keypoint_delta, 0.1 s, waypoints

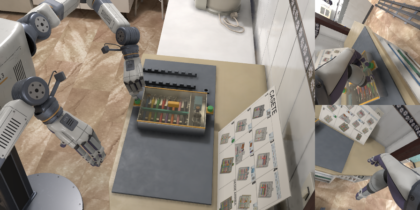R -191 810 637, 0 100 0, 94 0 -33, 96, tips 15 -12 123, 21 106 124, 4 106 125, -13 107 122, -28 104 102. L -62 994 1065, 32 94 -9, 11 6 99, 18, tips 15 -24 124, 15 -70 125, 6 -44 74, -10 -40 66, -22 -39 59. Base. Camera 1078, 1 71 71, 100 -2 0

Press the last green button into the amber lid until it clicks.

R502500500 L501440499501501526495499478t500515500i501483500m500500499r500500500l501500499 B500499500
